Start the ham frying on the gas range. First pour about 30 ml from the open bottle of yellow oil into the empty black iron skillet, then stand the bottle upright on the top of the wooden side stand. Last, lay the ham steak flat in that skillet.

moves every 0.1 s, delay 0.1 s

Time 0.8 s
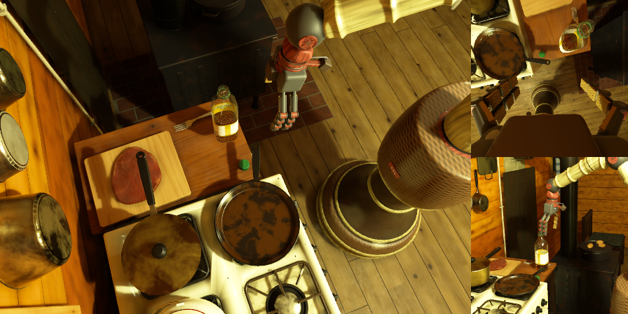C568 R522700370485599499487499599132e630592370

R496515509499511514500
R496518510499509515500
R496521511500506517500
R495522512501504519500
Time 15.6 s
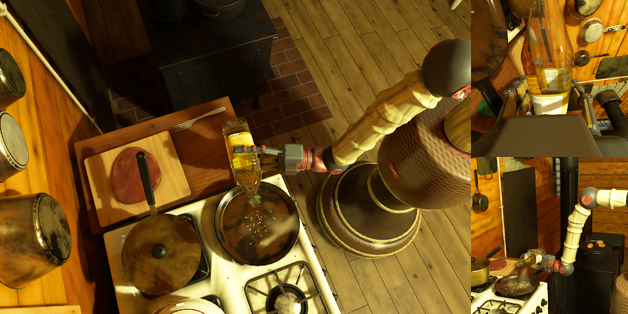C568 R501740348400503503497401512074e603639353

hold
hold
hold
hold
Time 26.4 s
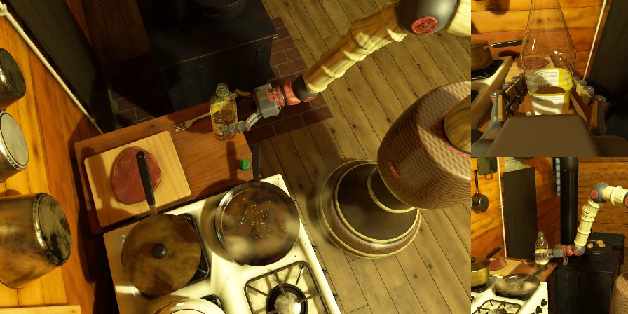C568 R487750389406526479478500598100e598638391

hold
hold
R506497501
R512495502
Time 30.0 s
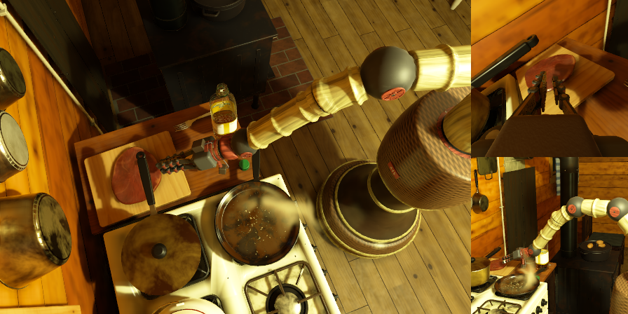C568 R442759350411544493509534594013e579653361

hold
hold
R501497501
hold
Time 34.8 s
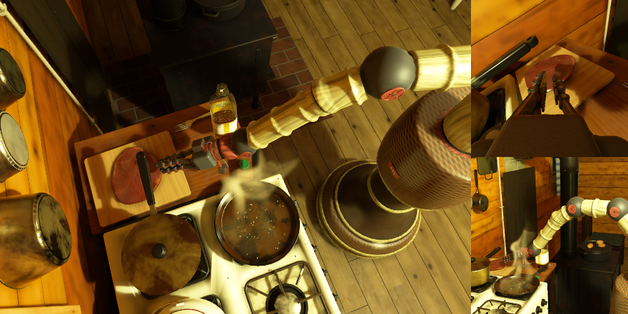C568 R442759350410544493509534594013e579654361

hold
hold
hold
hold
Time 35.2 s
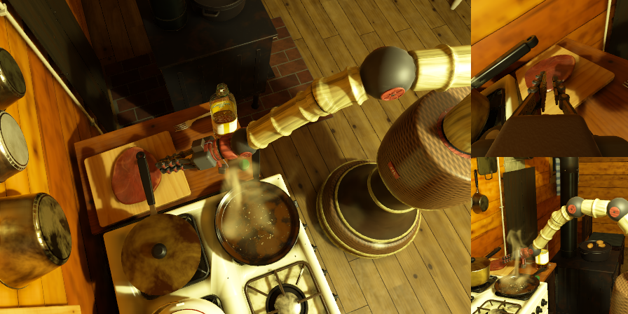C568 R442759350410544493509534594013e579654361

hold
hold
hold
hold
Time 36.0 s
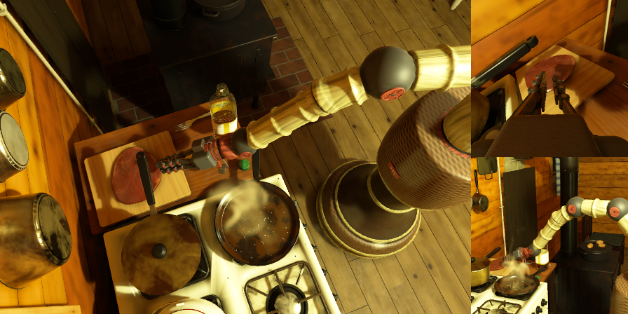C568 R442759350410544493509534594013e579654361

hold
hold
hold
hold
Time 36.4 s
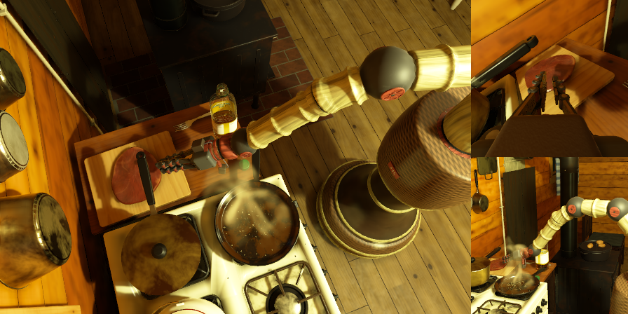C568 R442759350410544493509534594013e579654361

hold
R496499499
R490500499
R480503498
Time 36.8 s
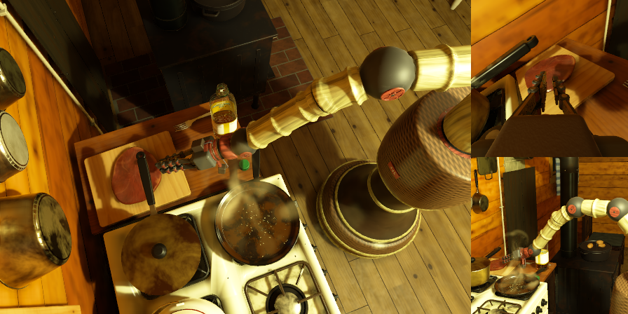C568 R441759350410544493509534594013e579654361

R473505497
R474507497
R480508498
R489509499
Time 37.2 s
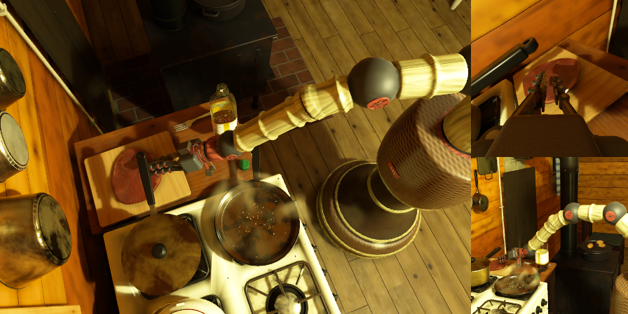C568 R431762349411544493509533594013e574663361

R495510499
R499508499
R500505499
R501504500
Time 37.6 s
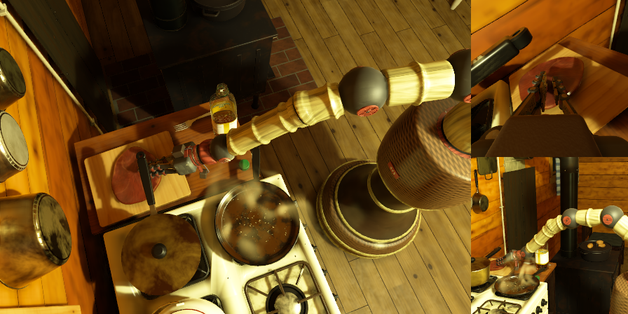C568 R427766349410544493509534594013e572670361

hold
hold
hold
hold
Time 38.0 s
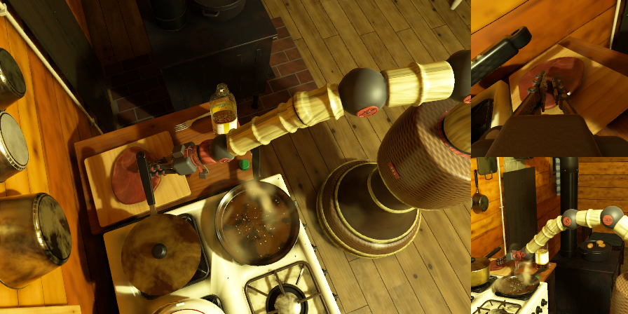C568 R427766349410543493509534594013e572671361

R502503500
R504504500
R512505501
R522505503
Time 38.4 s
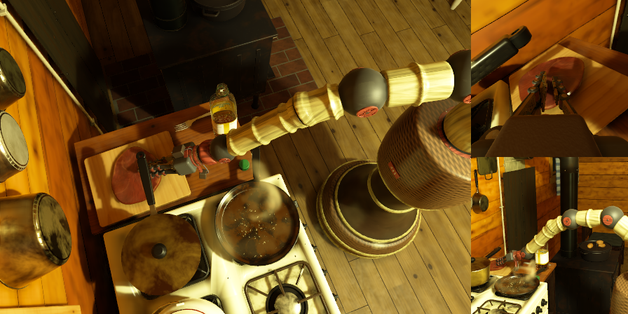C568 R427766349410543493509534594013e572671361

R535505506
R547505507
R552504508
R550505508
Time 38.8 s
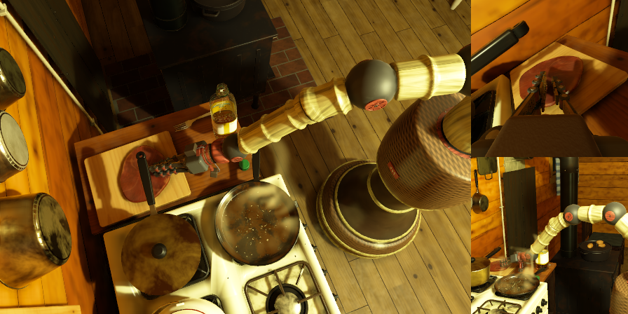C568 R440767351410542493508534594014e578660362

R540505507500501498500
R529504505
R518504503
hold
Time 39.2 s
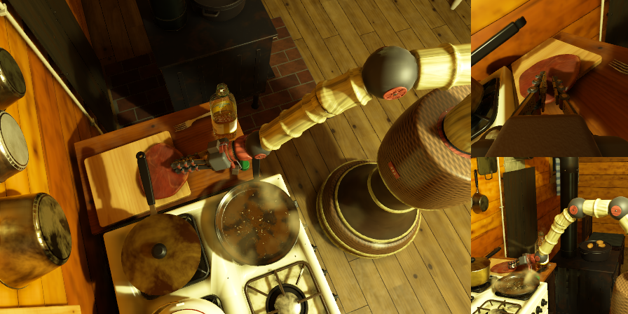C568 R453767353410542493509534593014e581655362

hold
hold
hold
hold
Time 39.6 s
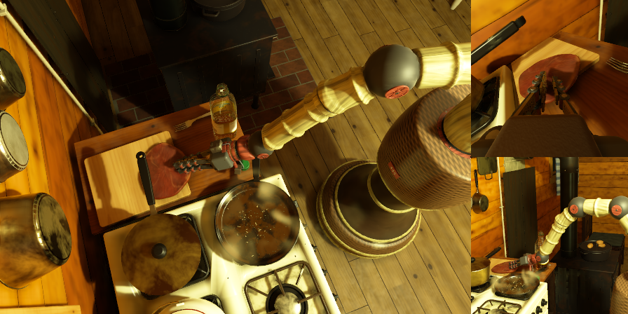C568 R454767353410543493509534593014e582654363

hold
hold
hold
hold
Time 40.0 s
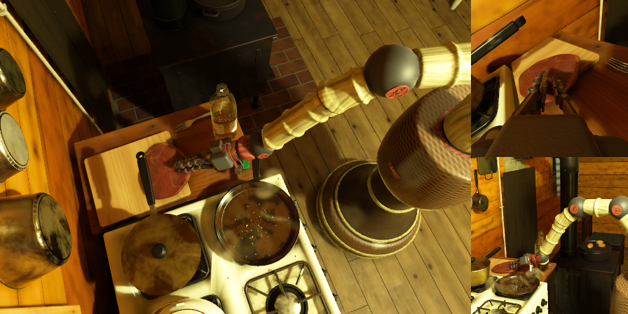C568 R454767353410543493509534593013e582654363

hold
hold
hold
hold
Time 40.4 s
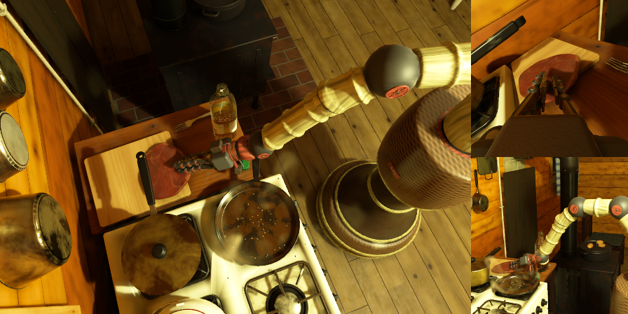C568 R454767353410543493509534593013e582654363

hold
hold
hold
hold
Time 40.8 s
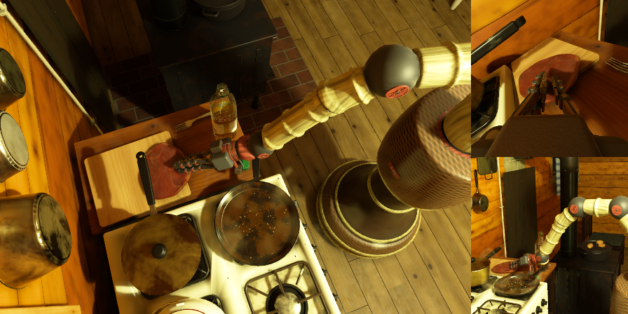C568 R454767353410543493509534593013e582654363

hold
hold
hold
hold
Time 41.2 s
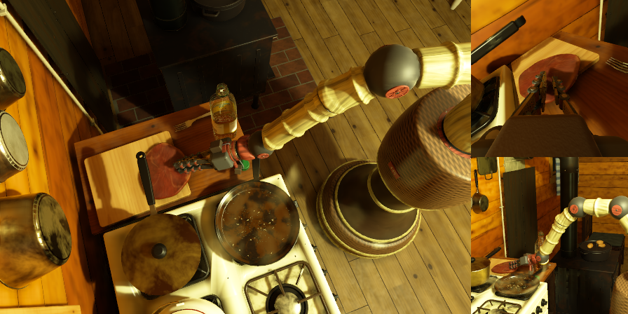C568 R454767353410543493509534593013e582654363

hold
hold
hold
hold
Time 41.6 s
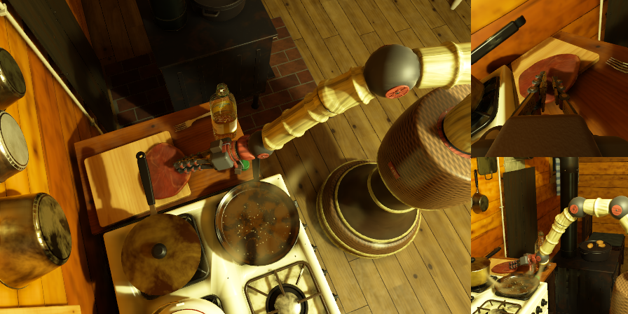C568 R454767353410543493509534593013e582654363

hold
hold
hold
hold
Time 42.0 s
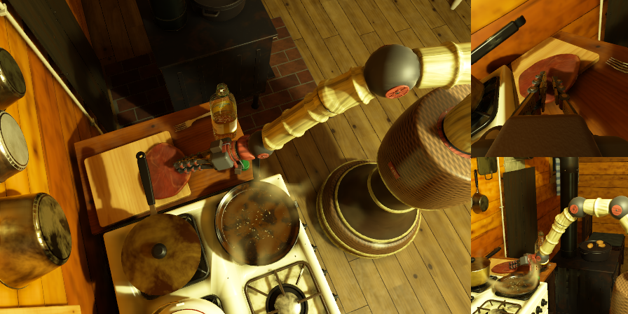C568 R454767353410543493509534593013e582654363

hold
hold
hold
hold
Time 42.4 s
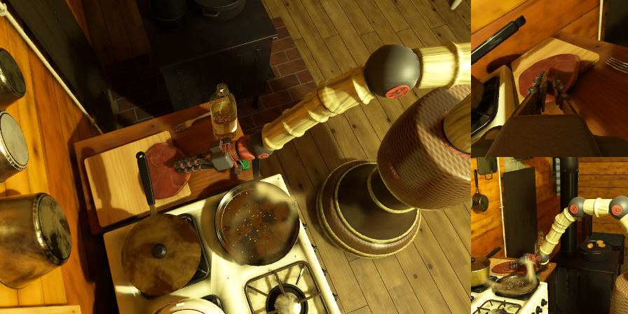C568 R454767353410543493509534593013e582654363

hold
hold
hold
hold
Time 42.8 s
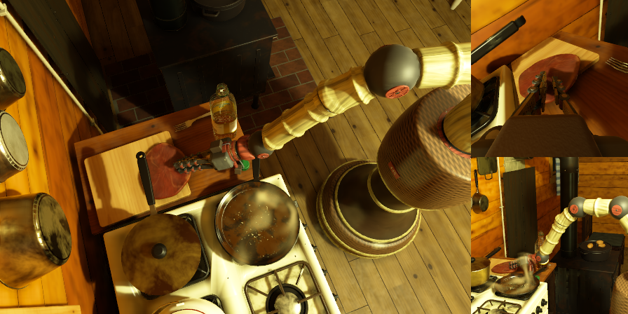C568 R454767353410543493509534593013e582654363

hold
hold
hold
hold
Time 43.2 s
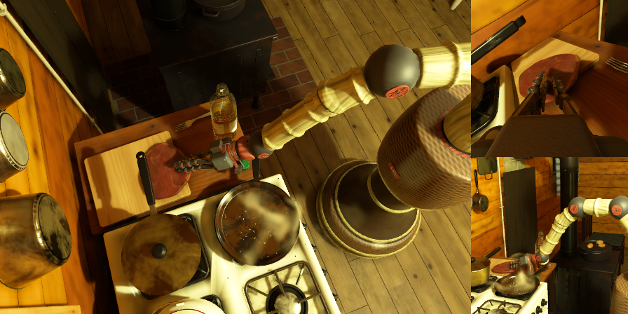C568 R454767353410543493509534593013e582654363

hold
hold
hold
hold
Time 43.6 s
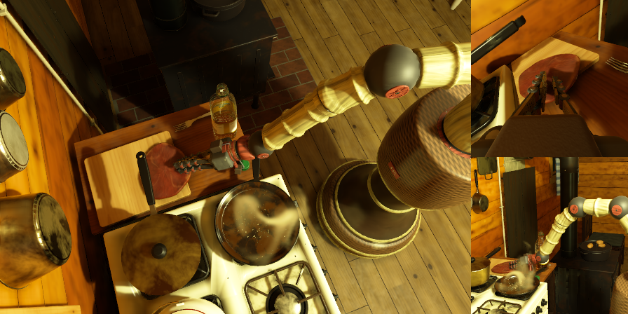C568 R454767353410543493509534593013e582654363

hold
hold
hold
hold
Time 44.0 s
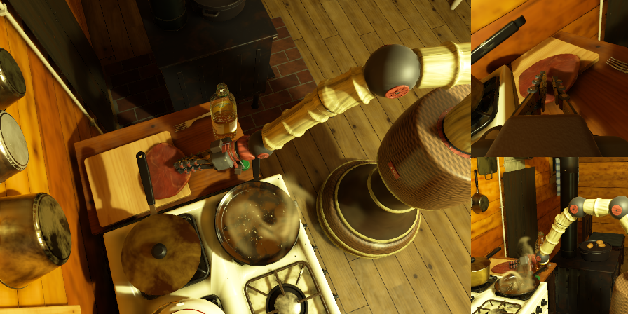C568 R454767353410543493509534593013e582654363

hold
hold
hold
hold
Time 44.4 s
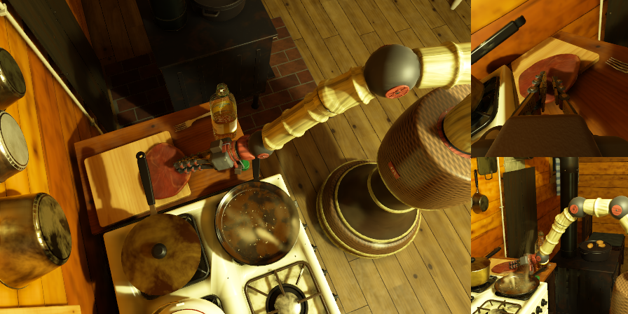C568 R454767353410543493509534593013e582654363

hold
hold
hold
hold
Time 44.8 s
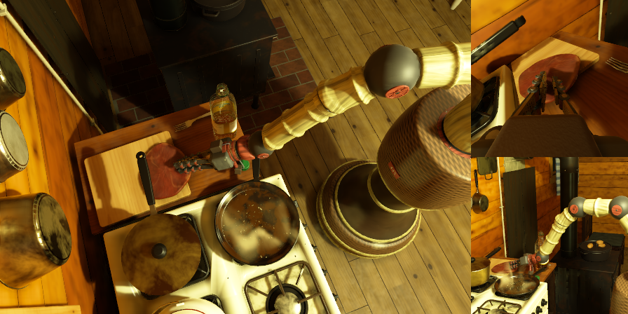C568 R454767353410543493509534593013e582654363

hold
hold
hold
hold
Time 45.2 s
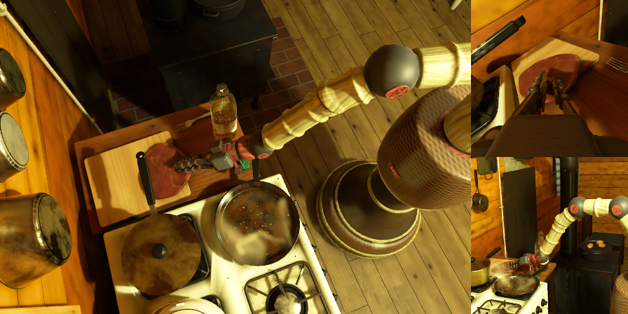C568 R454767353410543493509534593013e582654363

hold
hold
hold
hold
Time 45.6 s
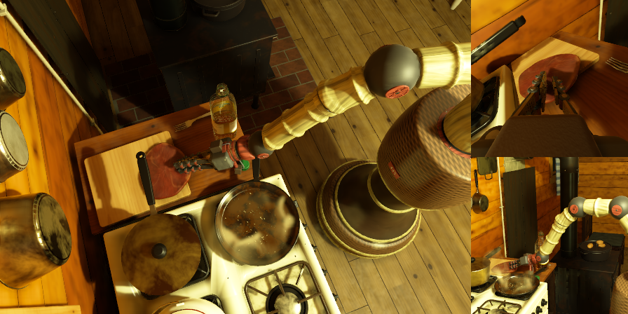C568 R454767353410543493509534593013e582654363

hold
hold
hold
hold
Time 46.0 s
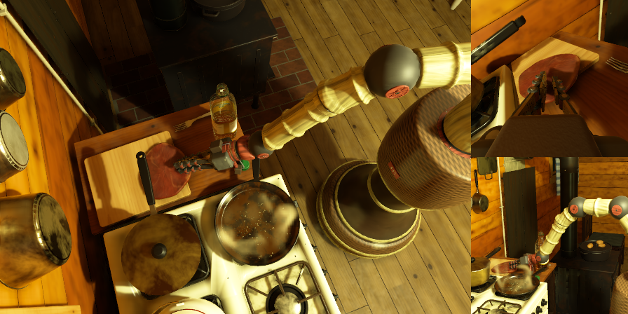C568 R454767353410543493509534593013e582654363

hold
hold
hold
hold
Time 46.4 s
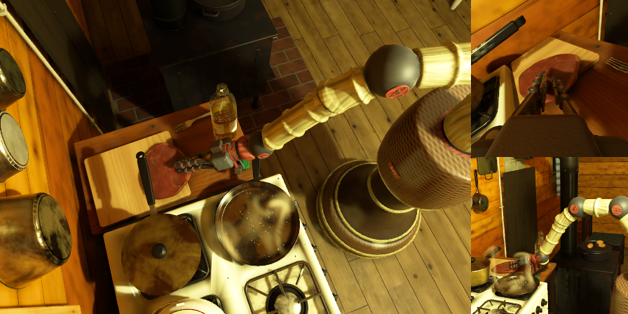C568 R454767353410543493509534593013e582654363

hold
hold
hold
hold
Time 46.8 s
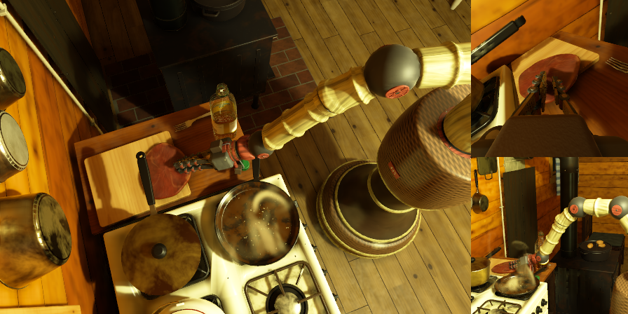C568 R454767353410543493509534593013e582654363

hold
hold
hold
hold
